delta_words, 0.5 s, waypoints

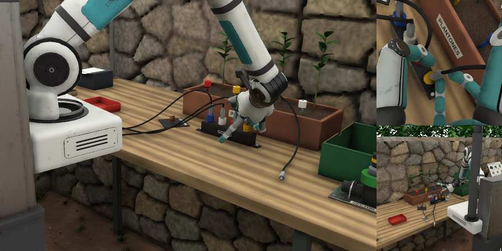R 195 385 1244, -7 57 82, 91 37 -18, 33, tips 0 -23 133, 113 -37 129, 13 18 133, -15 24 135, -112 -37 130. Base. Camera 476, 1 33 95, 100 -4 0

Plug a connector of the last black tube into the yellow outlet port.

R left 1 down 1 away 2 tipnear 2 cw 4 tipright 3 close 4t500500500i499500501m500500500r502494497l499500499 B500500500
